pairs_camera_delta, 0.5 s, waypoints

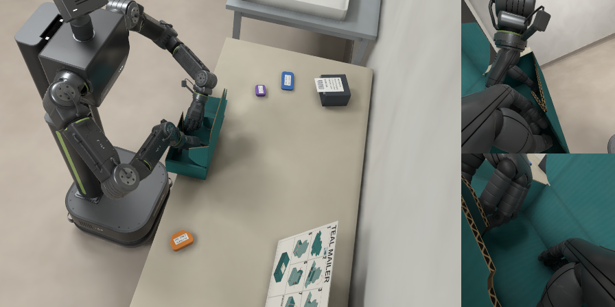R -151 -8 1848, -3 53 84, 97 -17 15, 81, tips 13 -8 103, 18 88 105, 4 89 105, -11 90 102, -24 88 86. L -177 -113 1897, -37 62 69, 3 -73 68, 9, tips 12 -29 105, 17 -50 106, 3 -50 106, -10 -51 102, -23 -52 92. Base. Camera 2373, 6 -54 -84

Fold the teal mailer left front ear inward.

R: position x=-2 y=+4 z=+5 rotation rx=-0.1 ry=-1.2 rz=+0.5 grip=-12 thumb thumb_x=-1 thumb_y=+1 thumb_z=+1 index index_x=+0 index_y=+1 index_z=+0 middle middle_x=+2 middle_y=-7 middle_z=+2 ring ring_x=+0 ring_y=+1 ring_z=+0 little little_x=+0 little_y=+0 little_z=+0 | L: position x=+12 y=-15 z=+12 rotation rx=-1.1 ry=+4.7 rz=-8.5 grip=+1 thumb thumb_x=+0 thumb_y=+0 thumb_z=+0 index index_x=+0 index_y=-1 index_z=+0 middle middle_x=+0 middle_y=+0 middle_z=-1 ring ring_x=+0 ring_y=+1 ring_z=+0 little little_x=+0 little_y=+0 little_z=+0
